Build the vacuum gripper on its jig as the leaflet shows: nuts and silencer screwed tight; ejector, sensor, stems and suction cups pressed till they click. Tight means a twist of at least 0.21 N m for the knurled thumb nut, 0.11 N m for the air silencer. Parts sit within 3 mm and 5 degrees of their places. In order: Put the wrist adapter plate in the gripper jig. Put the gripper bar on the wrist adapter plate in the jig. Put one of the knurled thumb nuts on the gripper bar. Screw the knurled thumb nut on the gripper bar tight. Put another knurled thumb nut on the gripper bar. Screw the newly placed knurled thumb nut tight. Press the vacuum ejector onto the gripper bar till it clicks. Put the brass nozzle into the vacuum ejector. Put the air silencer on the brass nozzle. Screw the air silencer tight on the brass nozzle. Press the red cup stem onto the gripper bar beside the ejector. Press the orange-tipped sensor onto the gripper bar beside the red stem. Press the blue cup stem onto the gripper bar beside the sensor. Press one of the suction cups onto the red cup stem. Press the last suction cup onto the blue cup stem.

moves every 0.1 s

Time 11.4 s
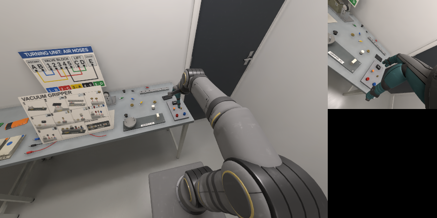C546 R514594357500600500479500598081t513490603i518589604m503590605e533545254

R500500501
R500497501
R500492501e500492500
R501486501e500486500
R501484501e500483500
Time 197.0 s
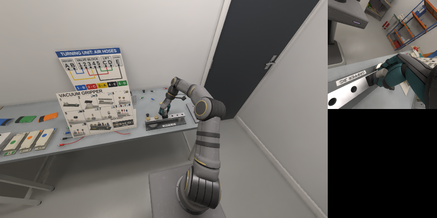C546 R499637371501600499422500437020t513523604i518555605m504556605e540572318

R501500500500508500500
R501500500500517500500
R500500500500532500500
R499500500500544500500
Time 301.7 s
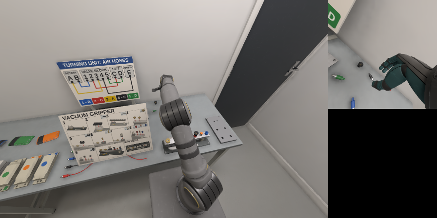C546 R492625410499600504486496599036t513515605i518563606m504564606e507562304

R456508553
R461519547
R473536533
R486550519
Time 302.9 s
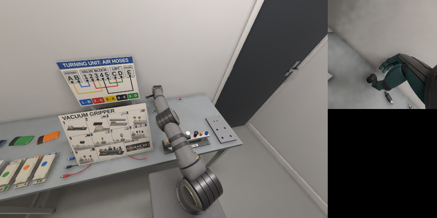C546 R479653425499600505486495599035t513515605i518563606m504562605e502592322

hold
Rm500503499
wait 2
R500508499m500504500
R499516497
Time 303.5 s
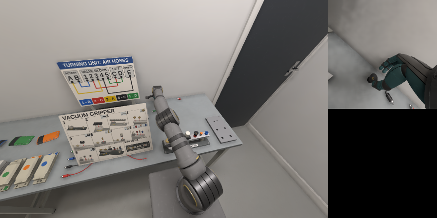C546 R479654425499600506486494599036t513515605i518563606m503563604e501592322

R499522497m500505501
R500521498t500503500i500496500m500500501
R501514499t500506500i500493500m500496501
R501508500m500495500
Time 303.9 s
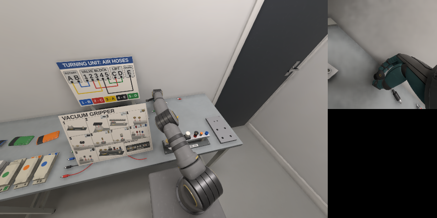C546 R479660424499600505485495599030t513518605i518558606m503563606e501594322

Rt500505500i500493500m500494500
Rt500504500i500493500m500494500
Rt500504500i500493500m500495500
Rt500505500i500493500m500494500
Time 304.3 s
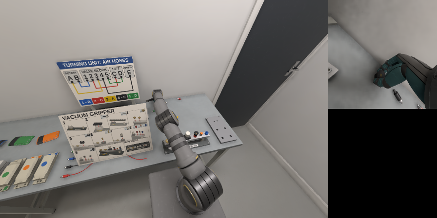C546 R479661424499600505485495599018t513523605i518550606m503556606e501594322

Rt500505500i500493500m500494500
Rt500500499i500498499m500494500
Rt500499499m500494499
Rm500494500
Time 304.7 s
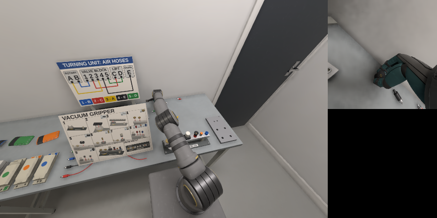C546 R479661424499600505485495599014t513522604i518549606m503549605e501594322

Rm500495500
Rt500501500m500495500
Rt500504499i500498499m500499499
Rt501509498i500494498m500499498
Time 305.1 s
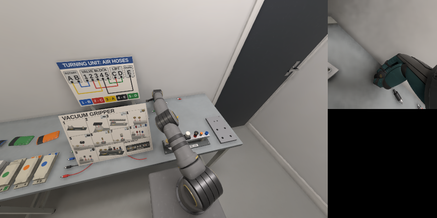C546 R479661424499600505485495599012t513522604i518548605m503546606e501594322

R501499499t501514497i499492497m500497498
Rt501514496i499491497m500496498
Rt501511497i499492497
Rt500508498i500493498m501497499
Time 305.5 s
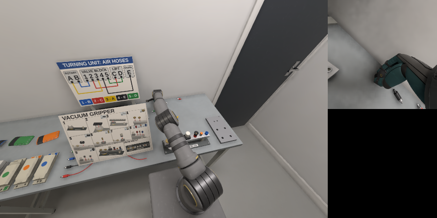C546 R479661424499600505485495599010t513524604i517548605m503546605e501594322

hold
hold
R501487500
R501473500e498489495
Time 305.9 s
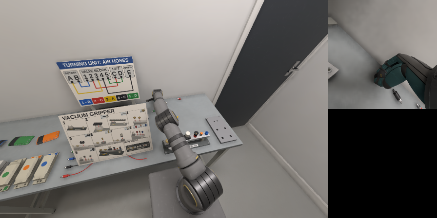C546 R479659423499600505485495599011t512524604i518548605m504546605e501594322

R501456500
R500445499
R500437499
R503434499
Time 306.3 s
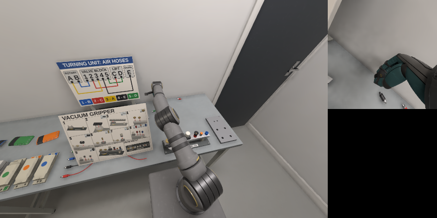C546 R479642423499600505485495599011t512524604i518548605m504546605e501587320

R513438493500497500500
R526447486499494500500
R540465476499490500500
R551481469499488500500t502510497
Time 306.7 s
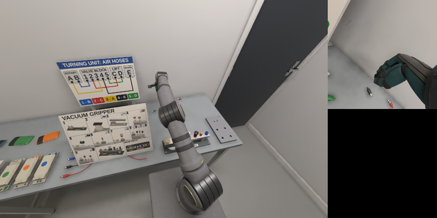C546 R488626419499600504479495598011t512524604i518548605m504546605e505576315

R557493464499487500500t502511497i499492497
R559498462499486500500t502512497m500496498
R560500462498485499500t501513497i499491497e536467476
R561500462498485499500i499491496e535474478
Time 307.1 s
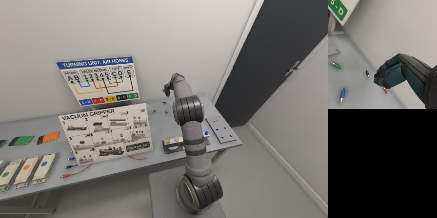C546 R506625407499600504464496593010t513524604i518548606m504546605e517561307

R561500463498485499500e532479480
R561500463499486500500
R560500463499486500500
R559500461499486500500
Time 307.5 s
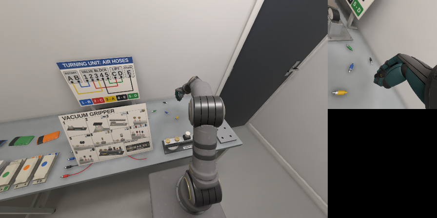C546 R526625395499600503449497586010t513524604i517548605m504546605e527555300

R555500456498486500500
R550500450498486500500
R543500445498485499500
R538500441499485499500
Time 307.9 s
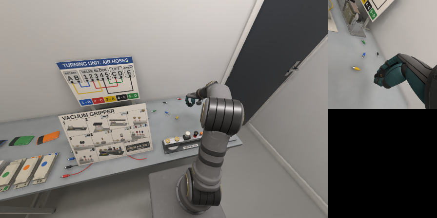C546 R541625378499600502436498577010t513524604i517548605m504546605e533551293

R534500438498485499500
R533500437498486500500
R533500437498486500500
R533500438498486500500
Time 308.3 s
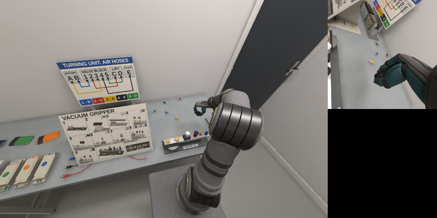C546 R552625358499600501425499566010t513524604i517548605m504546605e536547283

R532501440498486499500
R530504444498487499500
R524513456498490500500
R517522469499493500500
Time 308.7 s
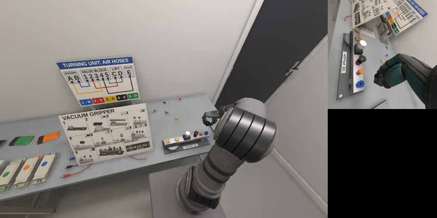C546 R561627341500600501416499555010t513524604i517548605m504546605e537546278

R510528483499496500500
R505527492t501509498i500494498m500498499
R502520497
hold
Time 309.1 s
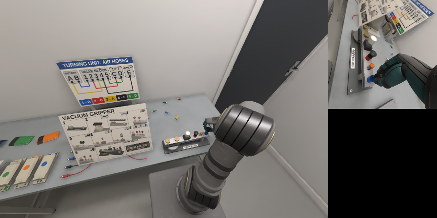C546 R562635338500600500415500553011t513524604i518548605m504546605e539547281

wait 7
R500500501
hold
hold
R499502501501500501500
R499504501501500502500
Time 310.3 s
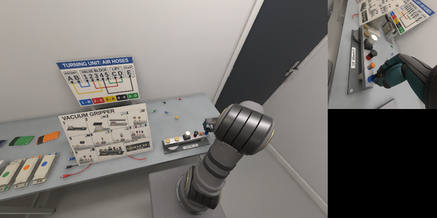C546 R562636338500600500415500553011t513524604i518548605m504546605e539547281

R500505501
R500504501
R500503501
R500503500
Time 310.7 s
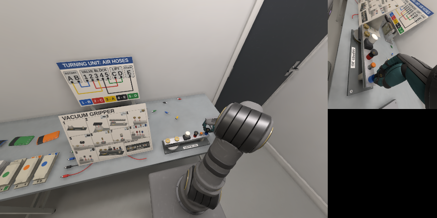C546 R562637338498600501415498553011t513524604i518548605m504546605e539547282

R500503500
hold
R500502501
R500502501
